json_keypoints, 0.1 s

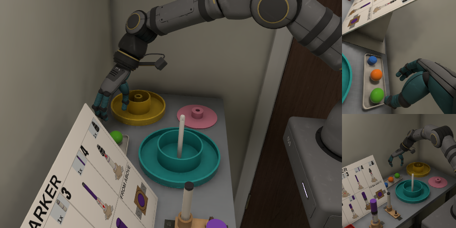R 611 -68 112, -1 0 -100, 64 77 0, 48, tips 13 9 104, 18 70 106, 3 70 105. Base. Camera 442 597 593, 3 -81 -58, -100 -8 5
{"arm": {"points": [611.9, -68.7, 231.9, 589.2, -94.3, 112.0, 632.9, -42.0, 111.9], "thumb": [12.7, 9.1, 104.3], "index": [17.7, 69.9, 105.7], "middle": [3.5, 69.9, 105.4]}, "base": [0.0, 0.0, 0.000]}

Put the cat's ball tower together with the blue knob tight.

{"arm": {"points": [614.3, -69.8, 188.7, 592.1, -96.1, 68.7, 636.1, -43.4, 68.6], "thumb": [12.8, 8.8, 104.3], "index": [17.7, 69.6, 105.6], "middle": [3.5, 70.0, 105.3]}, "base": [0.1, -0.1, 0.000]}
